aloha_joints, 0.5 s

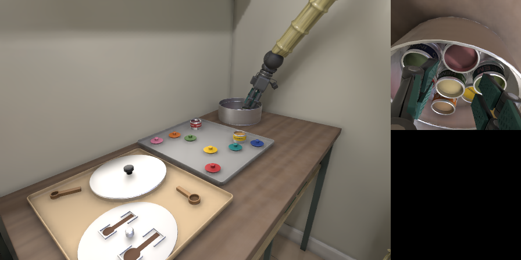R joints 153 18 -28 110 32 -25 110, 684 -552 80, 37 6 -93, -16 99 0, 56. Torso joints 479. Base. Camera 547 554 408, 34 -85 -40, -93 -36 -1
[2.677, 0.314, -0.489, 1.923, 0.555, -0.433, 1.927, 0.50, 0.479, 0.000, 0.000, 0.000]

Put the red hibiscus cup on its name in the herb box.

[2.643, 0.247, -0.394, 1.812, 0.514, -0.584, 1.898, 0.50, 0.479, 0.000, 0.000, 0.000]
